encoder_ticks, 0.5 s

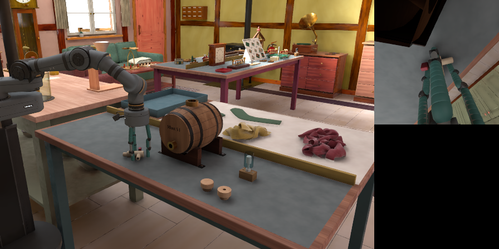R joints -60 36 70 54 -18 66 -64, 592 335 815, 0 -1 -100, 94 -34 0, 63. Torso joints 767. Base. Camera 1544 -521 1382, -59 74 -32, 78 63 0
1366,2458,2843,2658,1838,2802,1318,63,767,0,0,2048

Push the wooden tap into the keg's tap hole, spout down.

1374,2446,2845,2647,1834,2813,1319,2,767,0,0,2048
